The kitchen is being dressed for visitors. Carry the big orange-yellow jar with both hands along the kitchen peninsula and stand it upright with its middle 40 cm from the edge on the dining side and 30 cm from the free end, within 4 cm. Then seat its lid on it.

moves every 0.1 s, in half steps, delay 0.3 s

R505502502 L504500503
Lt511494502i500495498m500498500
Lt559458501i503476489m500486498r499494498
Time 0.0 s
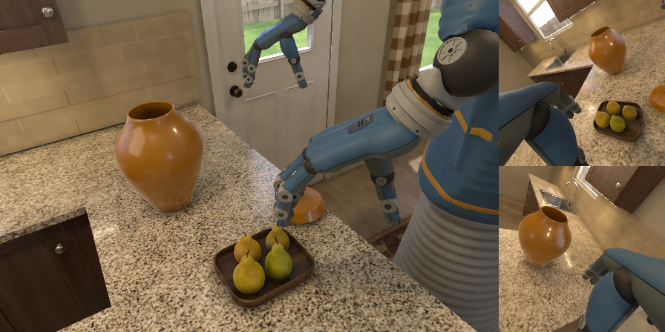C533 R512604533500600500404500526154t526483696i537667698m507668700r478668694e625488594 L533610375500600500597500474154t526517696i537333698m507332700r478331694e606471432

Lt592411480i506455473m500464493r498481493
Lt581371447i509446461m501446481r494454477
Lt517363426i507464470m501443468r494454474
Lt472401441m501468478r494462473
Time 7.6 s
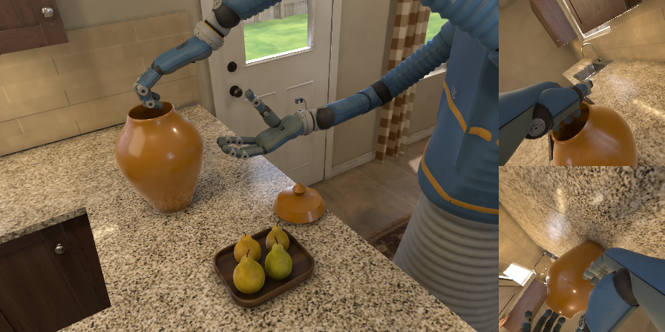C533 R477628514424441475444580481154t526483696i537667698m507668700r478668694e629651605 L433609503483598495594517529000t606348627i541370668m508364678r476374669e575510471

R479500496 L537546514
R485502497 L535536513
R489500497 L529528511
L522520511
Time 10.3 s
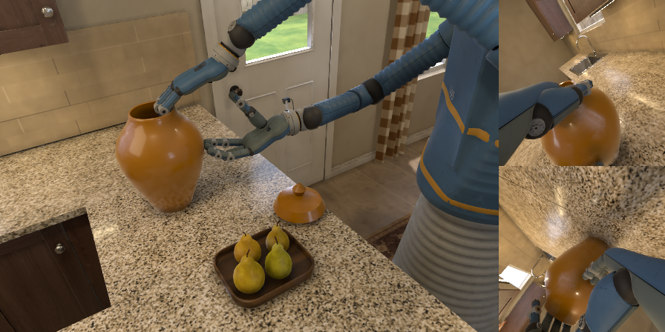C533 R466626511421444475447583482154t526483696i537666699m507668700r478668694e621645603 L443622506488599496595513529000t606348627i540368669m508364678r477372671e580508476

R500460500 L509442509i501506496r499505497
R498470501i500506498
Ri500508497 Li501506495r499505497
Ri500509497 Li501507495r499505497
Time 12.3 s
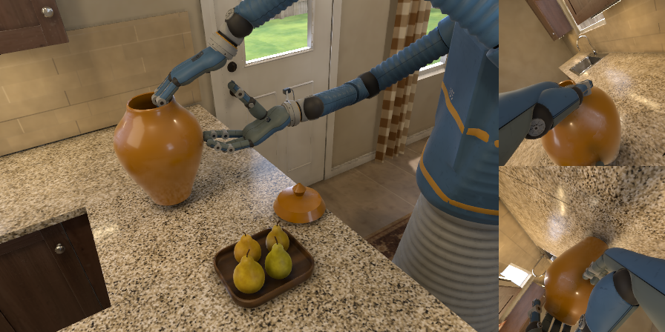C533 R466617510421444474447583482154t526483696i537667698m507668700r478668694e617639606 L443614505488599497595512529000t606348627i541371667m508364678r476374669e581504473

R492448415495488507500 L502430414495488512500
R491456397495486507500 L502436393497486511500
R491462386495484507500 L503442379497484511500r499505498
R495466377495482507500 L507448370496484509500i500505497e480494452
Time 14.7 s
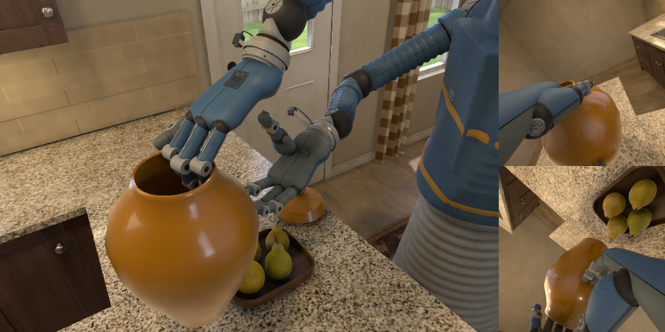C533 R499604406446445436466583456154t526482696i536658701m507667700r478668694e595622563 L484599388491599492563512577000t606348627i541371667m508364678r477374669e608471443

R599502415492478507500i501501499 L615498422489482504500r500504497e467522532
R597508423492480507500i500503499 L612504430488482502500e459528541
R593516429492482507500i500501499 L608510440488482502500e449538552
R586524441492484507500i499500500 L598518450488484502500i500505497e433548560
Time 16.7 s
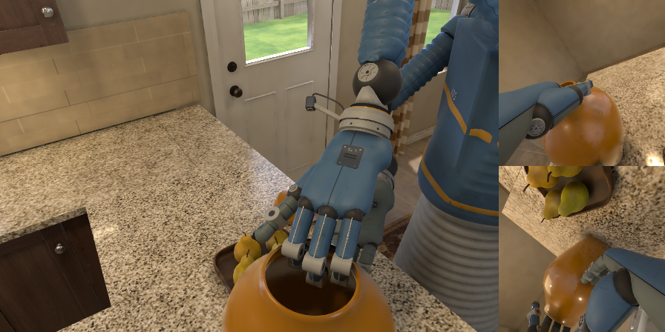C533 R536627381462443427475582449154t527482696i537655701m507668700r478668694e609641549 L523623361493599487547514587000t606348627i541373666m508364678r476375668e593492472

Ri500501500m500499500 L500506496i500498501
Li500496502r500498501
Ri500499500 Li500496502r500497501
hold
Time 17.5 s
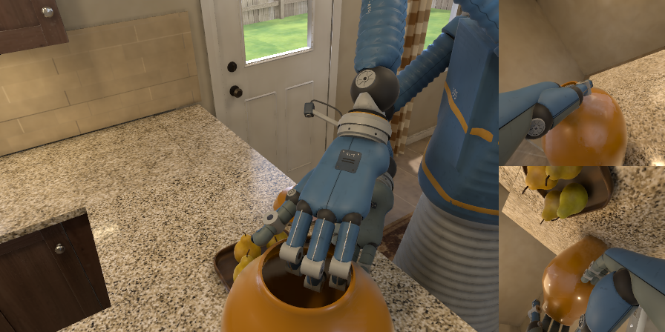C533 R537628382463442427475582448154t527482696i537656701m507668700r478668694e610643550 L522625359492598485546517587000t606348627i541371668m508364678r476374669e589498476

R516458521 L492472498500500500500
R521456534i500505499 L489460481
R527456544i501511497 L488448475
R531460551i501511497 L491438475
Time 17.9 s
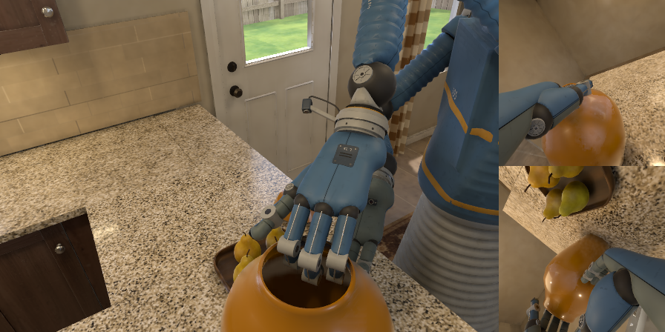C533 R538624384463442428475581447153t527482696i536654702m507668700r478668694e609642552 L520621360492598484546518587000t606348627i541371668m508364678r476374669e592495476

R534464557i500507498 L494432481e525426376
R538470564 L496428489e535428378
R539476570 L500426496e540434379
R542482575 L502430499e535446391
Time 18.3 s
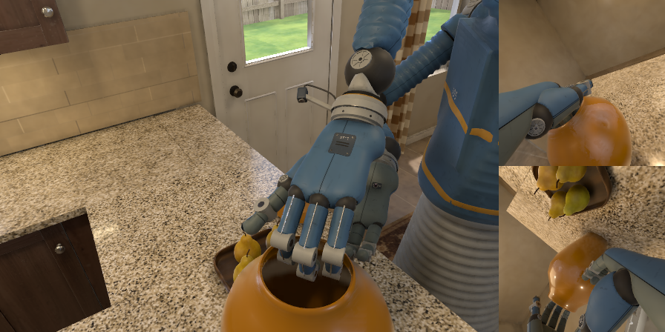C533 R542618391462442428475582448154t527482696i537666699m507668700r478668694e606639561 L518613356492598484546517587000t606348627i541371668m508364678r476374669e599483463

R541488573 L502438503
R533494559 L502454503
R525498541 L504470503
R514500522 L503484501
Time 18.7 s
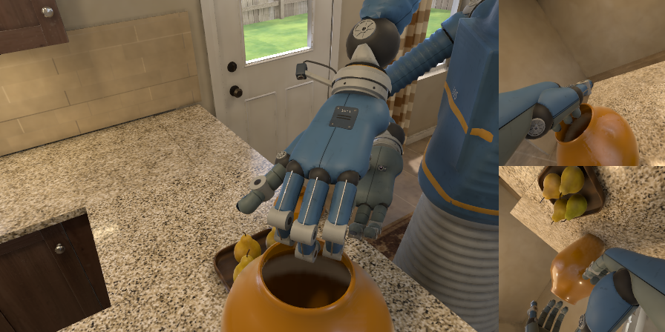C533 R549614405463442427475582448154t527482696i537667698m507668700r478668694e606638573 L518600356492598484546518587000t606348627i541371668m508364678r476374669e611472451

hold
hold
hold
hold
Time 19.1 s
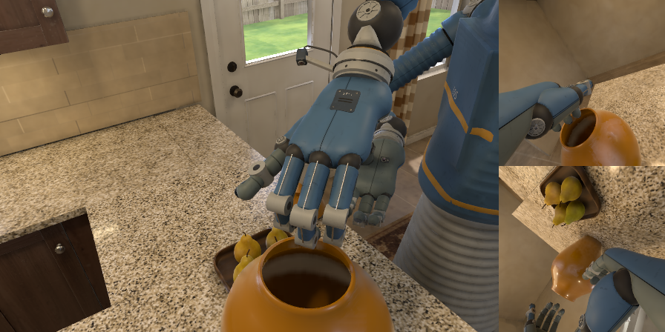C533 R550614408463442428475581447154t527482696i537667698m507668700r478668694e608639578 L518597355492598484546518587000t606348627i541371668m508364678r476374669e616469447

hold
hold
R506502503 L502498503
L501498502
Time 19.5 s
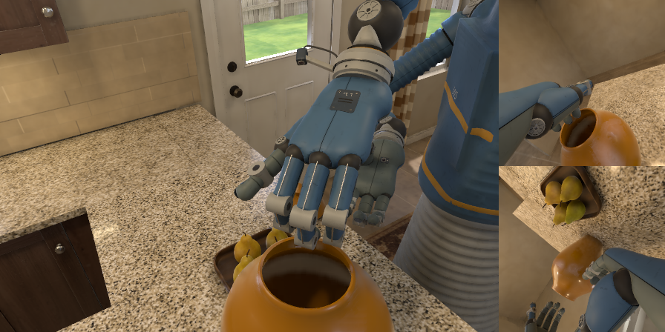C533 R550614409463441428475581447154t527482696i537667698m507668700r478668694e608640578 L518597356492598485546518587000t606348627i541371668m508364678r476374669e616469447

hold
hold
hold
hold
Lt512514508i499496510m500499502
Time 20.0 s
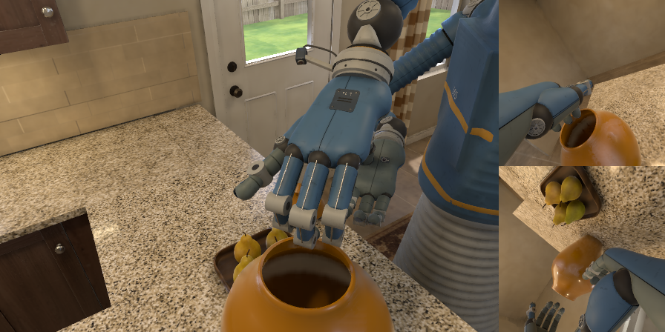C533 R551614409463441428475581447154t527482696i537667698m507668700r478668694e608641578 L517597355492598485546517587000t606348627i541371668m508364678r476374669e616468446

Lt518556537i498484525m500493508r500497505
Lt493605563i497465527m499485515r501481518
Lt434637562i497472519m499474518r501466522
Lt413613535i498481505m499476513r502466517
Lt433566508i498502502r501482507
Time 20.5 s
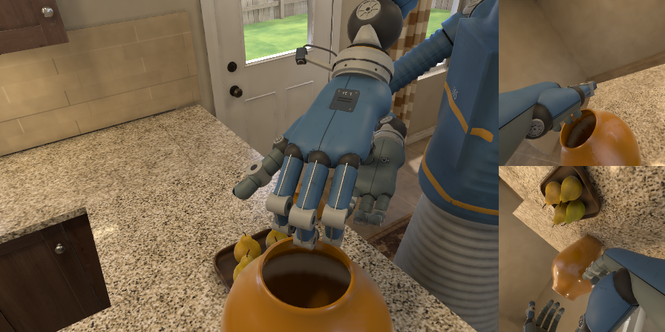C533 R551614409463441428475581447154t527482696i537667698m507668700r478668694e609641578 L517597355492598485546517587000t623380650i540358687m508360683r476372672e616468446

Lt472528496i499499500
Lt487512496r500496500
Lt489506498
hold
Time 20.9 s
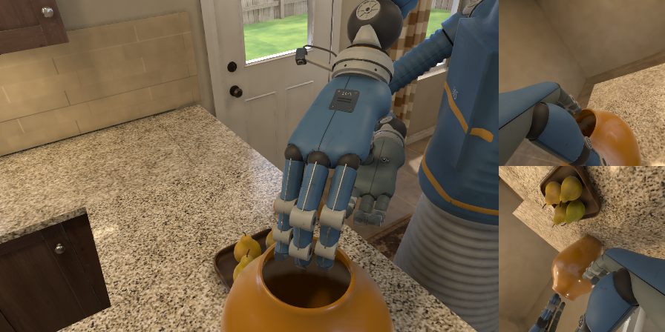C533 R551614409463441428475581447154t527482696i537667698m507668700r478668694e609641578 L517597355492598485546517587149t539509699i537336699m507333699r478335694e616468446

L503498505t496491501i500507501m500503500r500504500
R506502506 L504486516500498500500t499482502i500516501m500512500r500512500
R510504513499498503500 L505472534502494499500t500483501i500515501m500512500r500512500
R514508522497496504500 L508468567504492500500t500488500i500512500m500512500r500512500
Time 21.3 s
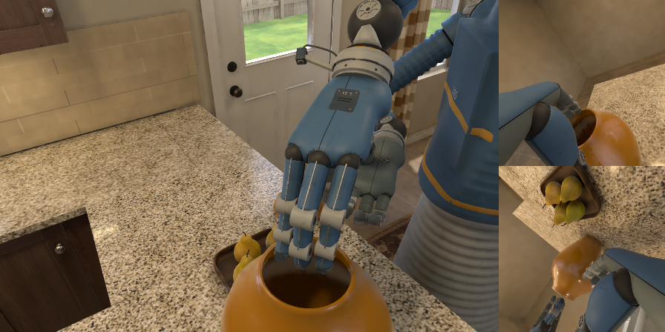C533 R551614409463441428475581447154t527482696i537667698m507668700r478668694e609641578 L517597355492598485546517587154t527516697i537335699m507333700r478332694e616468447

R519512530497494504500 L509474598506490499500t500489500i500512500m500512500r500512500e505492476
R523514537495494503500 L510492625506490499500t499486500i500512500m500512500r500512500e495502498
R524516544495492503500 L510506641505490497500t500485500i500512500m500512500r500512500e484508511
R523518545495492503500 L510522645507490496500t500488500i500512500m500512500r500512500
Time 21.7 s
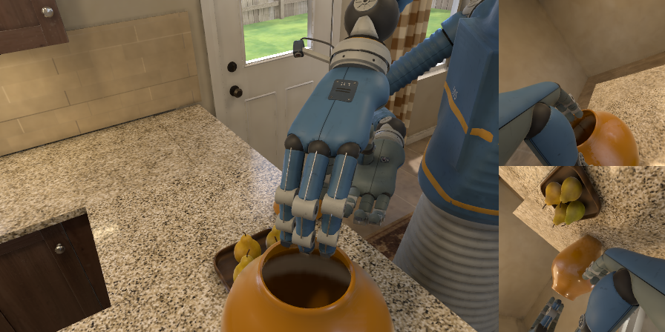C533 R552615411465440428475580446154t527482696i537667698m507668700r478668694e610642582 L518592363492599486542516589119t527496698i537354700m507349699r478349694e623466447

R523518545495492503500 L511534643509490495500t500491500i500512500m500512500r500512500
R524518544495492503500 L512546640509490495500t500492500i500512500m500512500r500512500
R526518543494492506500 L513554637509490495500t500492500i500512500m500512500r500512500e445526524
R527516544494492506500 L513560637510490497500t500492500i500512500m500512500r500512500e440524511
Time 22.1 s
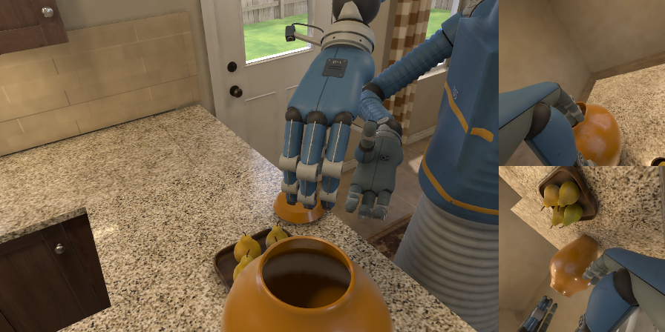C533 R556617419469438428476578442154t527482696i537667698m507668700r478668694e615645589 L519594386493599486535515592087t527480698i537370700m507364699r478365693e627468457

R525518545493492504500 L512564636510492497500t500492500i500505500m500512500r500512500e429518480
R525518545495492503500 L511570634510492497500t500501500m499500500r500506500e415514454
R524520544495492503500 L509574630510492497500t500492499i500506499m500502499r500505500e404516446
R524518544493492504500 L509576628511490496500t500497500i500502500m500504500r500502500e396522448
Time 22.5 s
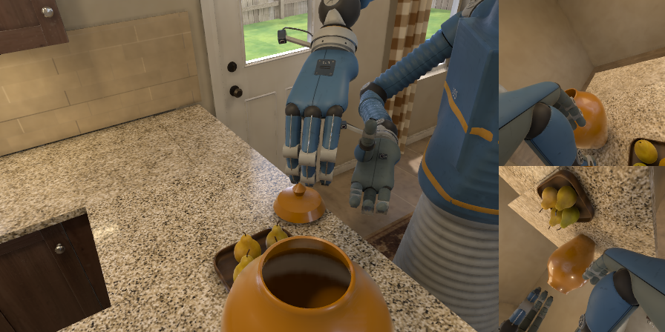C533 R559619425473435429478576439154t527482696i537667698m507668700r478668694e621648596 L521602405495599488530513595065t527471698i537383700m507378700r478378694e625471466

R524518544493492504500 L509578628511490496500m500505500e395532467
R525518545493492504500 L511580627511492496500t500499500m500504500e390540472
R527518544494492506500 L511582627510492497500t500491498i500505499m500501499e393550489
R525518545493492504500 L512586624510492497500t500499500i501500500m500501500e390556495
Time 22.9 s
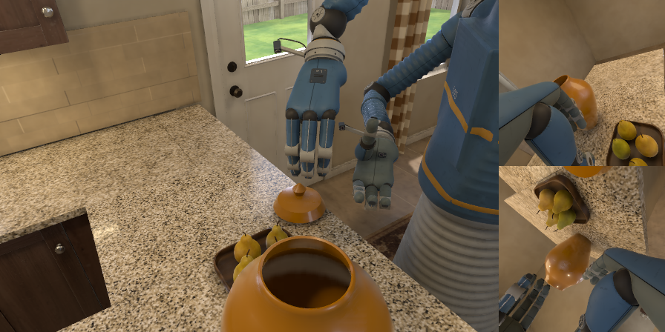C533 R563622432477433430480574436154t527482696i537667698m507668700r478668694e628651603 L522614426496599491524510597055t527466698i537386699m507383699r478384694e616474463

R525518545493492504500 L510588620510490497500i500499500e389564498
R523518545493492504500 L510590616510490497500e396570510
R524520544493492504500 L510594611511490499500e405578523
R523518542493492504500 L511594602511492499500e417580532
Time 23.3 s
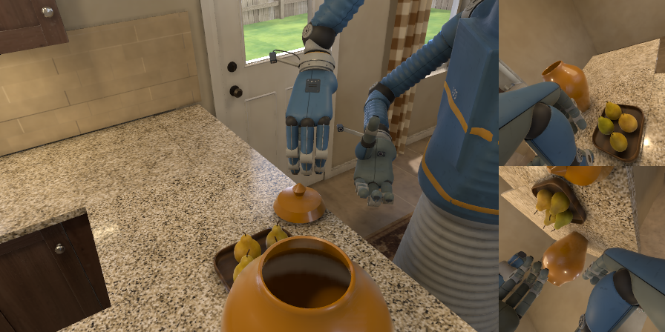C533 R568625441482430431482571432154t527482696i537667698m507668700r478668694e634653609 L523629449498600494518507598052t526463698i537386700m507385699r478384693e604481466

R522516540495494503500 L510590588509494500500e424580531
R520514535495494503500 L509582570506494499500e423574513
R518512529 L506574552506496499500e418568493
R514510522497496502500 L505562534506496499500e425558485
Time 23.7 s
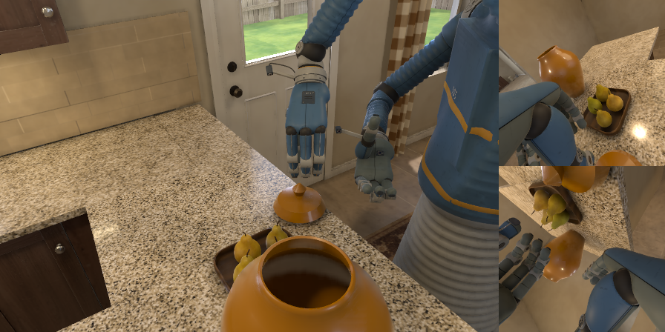C533 R571628448486427433484569429154t527482696i537667698m507668700r478668694e641655613 L524644466499600497512503599053t526465698i537385700m507385699r478384693e595492474

R511508516497496502500 L504550519e438548484
L504532511e454536487
L504516507
hold
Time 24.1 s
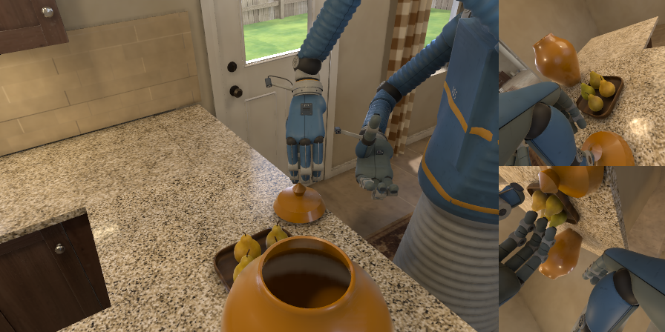C533 R573629452488426434485567428154t527482696i537667698m507668700r478668694e644655616 L525655473500600499509501600054t526465698i537385700m507385699r478384693e587500476

hold
hold
hold
hold
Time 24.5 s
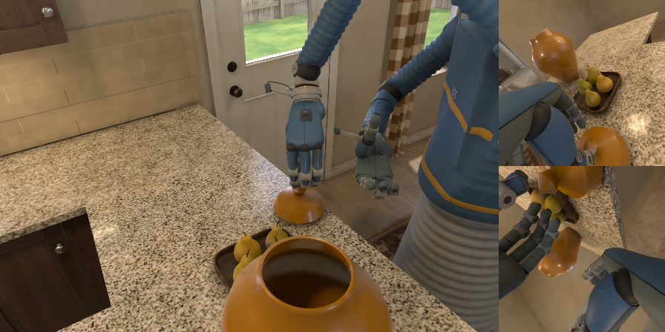C533 R574629452489426434486567427154t527482696i537667698m507668700r478668694e645655616 L525657474500600500509500600054t526465698i537385700m507385699r478384693e586501475

hold
R503502501 L503502501
hold
hold
L504500503
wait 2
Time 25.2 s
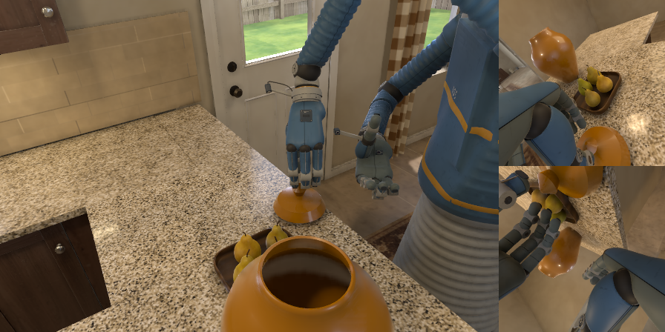C533 R574630452489425434486567427154t527482696i537667698m507668700r478668694e645656616 L525657473500600500509500600054t526465698i537385700m507385699r478384693e586501475

L504514503
L504530503t500496500i500504500m500504500r500504500
L504546503t500495500r500505500
L504550503i500505500m500505500e456552504
L504548503i500501500m500501500r500502500e457552501
L504540503t500493498i500504499m500502499e461548499
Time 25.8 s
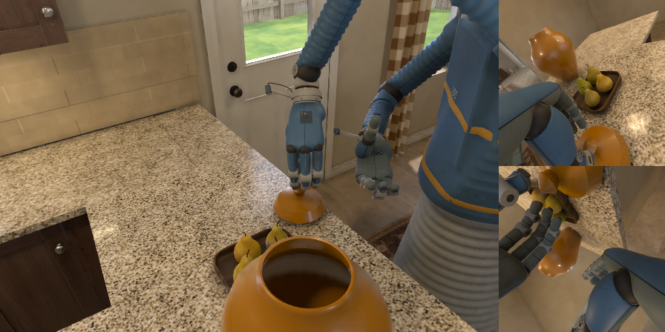C533 R574630452489426434486567427154t527482696i537667698m507668700r478668694e645656616 L525660473500600500509500600050t527463698i537387700m507387699r478386694e584503477

L505534502t500499500i500501500m500501500e465542499
L504526503t500495499i500503500m500502500e469536497
L504518503t500493499i500504500m500502500r500505500e469532494
Lt500502500i500499500m500500501r500501500e472526491
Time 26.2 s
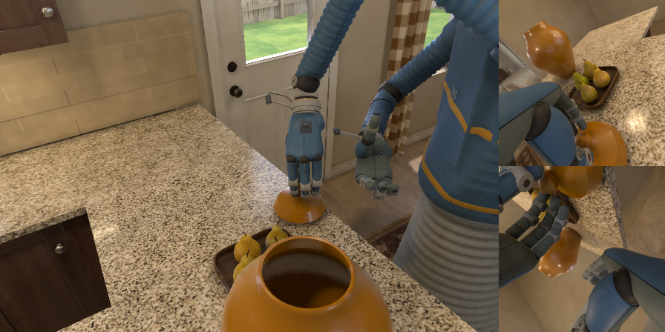C533 R574630452489426434486567427154t527482696i537667698m507668700r478668694e645656616 L525669473500600500509500600040t527457697i537392699m507390699r478389693e582508479

Lt500505501
L503500501t500505501i500503500m500503500r500503500
Lt500503501i500504501m500506500
Lt500501500i500504500r500505500
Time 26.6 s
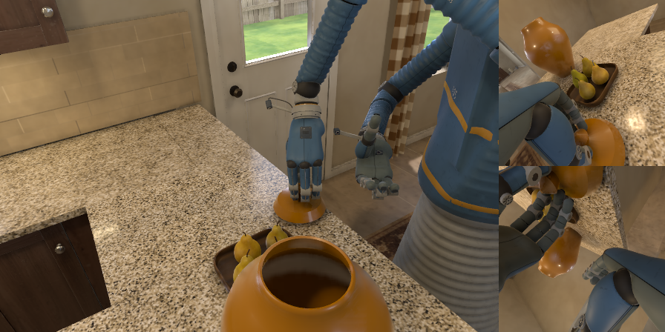C533 R574630452489426434486567427154t527482696i537667698m507668700r478668694e645656616 L525671473500600500509500600040t527457697i537392699m507391700r478391693e581510480

Li500505500m500505500r500505500
Li500506500m500506500r500505500
Li501500500m500506499r500505500
Li500498500m500506500r500505500
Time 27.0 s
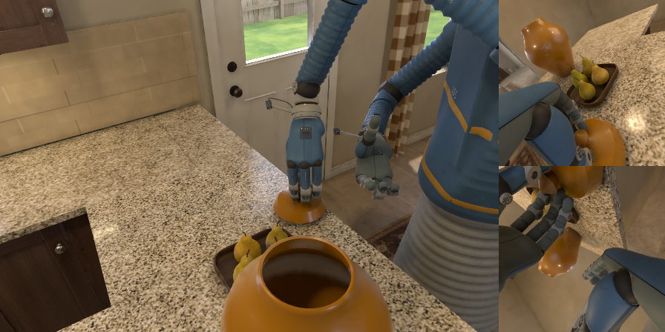C533 R574630452489426434486567427154t527482696i537667698m507668700r478668694e645656616 L525671473500600500509500600038t526460698i537396700m507395700r478396693e581510480

Lm500506500r500505500
Li500499500r500505500
Lt500494499i500504499m500502498r500502500
Lt501483497i500510498m500504498
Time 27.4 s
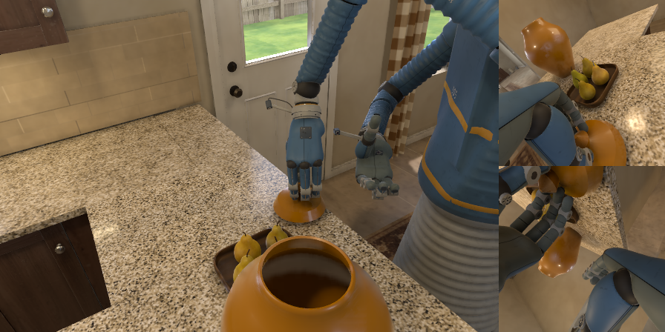C533 R574630452489426434486567427154t527482696i537667698m507668700r478668694e645656616 L525670473500600500509500600035t526460698i537397700m507401700r478403694e581510480

Lt502473494i500515496m500507497
Lt502472493i500514496m501509497
L504496503t502472492i499515495m501512496r500501500
L504490503r500502500
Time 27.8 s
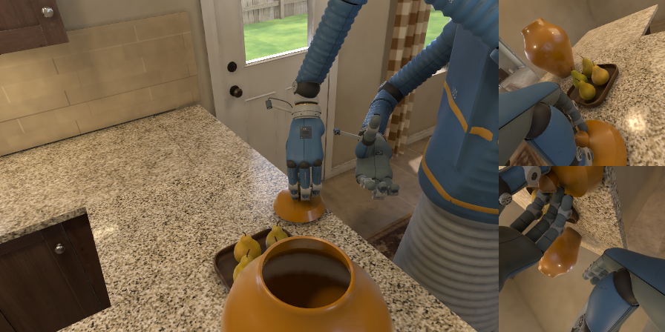C533 R574630452489425434486567427154t527482696i537667698m507668700r478668694e645656616 L525671473500600500510500600030t527456697i537401699m507401700r478405694e581510480

L503478501i499516495
L504466503t502476494i500514496
L504460503t502473492i500516495
L506462503e483494470
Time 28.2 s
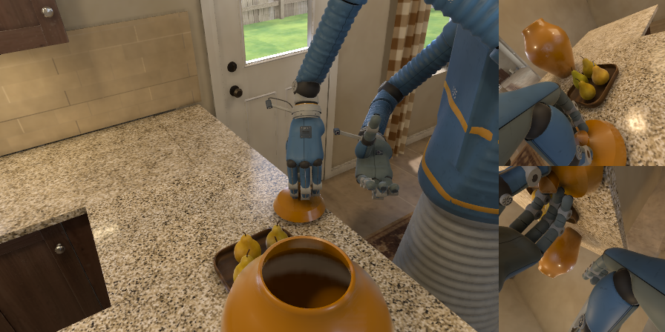C533 R573630452489426434486567427154t527482696i537667698m507668700r478668694e645656616 L525670473500600500510500600028t527455697i537400699m507401700r478407694e581509480

L504474503i499516495
hold
hold
hold
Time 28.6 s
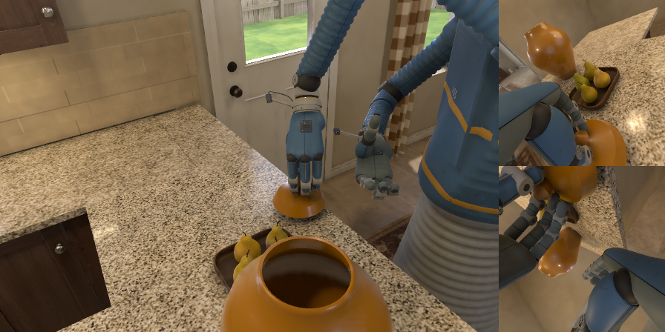C533 R574630452489425434486567427154t527482696i537667698m507668700r478668694e645656616 L525664473500600500510500600028t527455697i538400699m507401700r478407694e584505478

hold
hold
L503476498500496500500
L503452489500494500500
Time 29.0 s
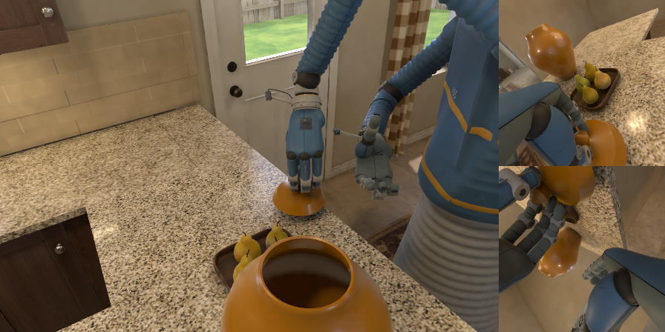C533 R574630452489426434486567427154t527482696i537667698m507668700r478668694e645656616 L525663473500600500509500600028t527455697i537400699m507401700r478407694e583504477

L500420475500490500500e494468448
L500402459500488500500e499456432
L497390442500486500500e500448418
L497386429500486500500e503448411
L496386420500484500500e504450408
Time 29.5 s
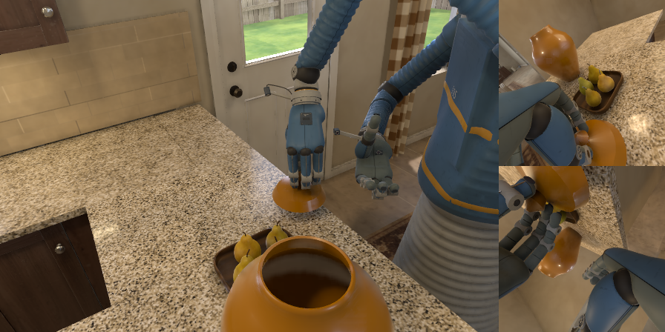C533 R574630452489425434486567427154t527482696i537667698m507668700r478668694e645656616 L524655470500600500506500600028t527455697i537400699m507401700r478407694e587497472

L497386417499484498500e504454408
L498388414499484498500e505460410
L496390411499486498500e505466415
L494394407497484499500e504472417
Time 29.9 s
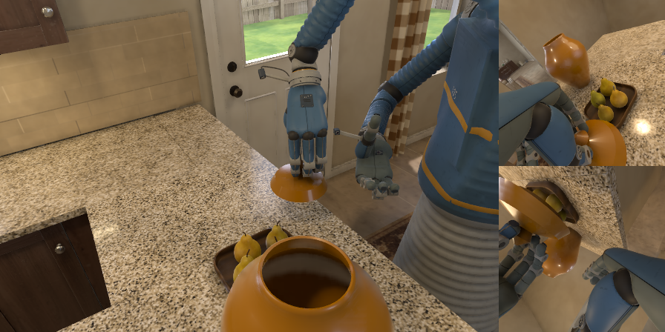C533 R574630452489426434486567427154t527482696i537667698m507668700r478668694e645656616 L523634457499600501496499600028t527455697i537400699m507401700r478407694e593485459

L494398403497484499500e503478418
L494402398498482501500e499484420
L493408394498482501500e497488424
L493412389498482501500e493494426
